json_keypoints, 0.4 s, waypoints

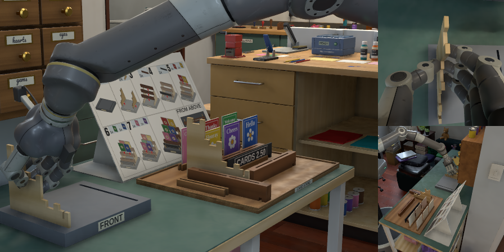R 801 286 104, 56 -31 -77, -39 -91 9, 1, tips 0 -12 176, 30 12 178, 0 12 178, -30 12 178. Base. Camera 173 1230 448, 30 -93 -22, -95 -31 0
{"arm": {"points": [733.6, 324.0, 196.4, 805.0, 295.8, 103.5, 796.8, 276.7, 105.3], "thumb": [0.0, -12.0, 175.5], "index": [30.3, 12.3, 178.0], "middle": [0.0, 12.1, 177.8], "ring": [-30.3, 11.6, 178.3]}, "base": [0.0, 0.0, 0.000]}

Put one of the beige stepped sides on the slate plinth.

{"arm": {"points": [733.6, 324.0, 196.7, 807.3, 301.3, 103.3, 794.4, 271.4, 106.1], "thumb": [0.0, -19.1, 176.0], "index": [30.3, 18.3, 178.3], "middle": [0.0, 18.1, 178.1], "ring": [-30.3, 17.8, 178.6]}}
